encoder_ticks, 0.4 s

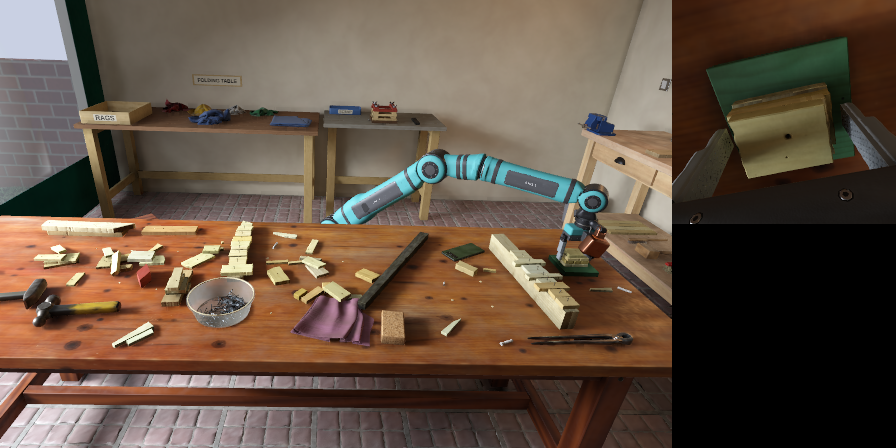R joints -58 43 51 0 85 56, 580 846 816, 0 0 -100, -3 100 0, 97. Base. Camera 1885 -19 1543, -90 1 -44, -1 100 4
1383,2537,2634,2048,3019,2691,97,0,0,2048

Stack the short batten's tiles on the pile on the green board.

1404,2487,2641,2048,3063,2670,97,0,0,2048
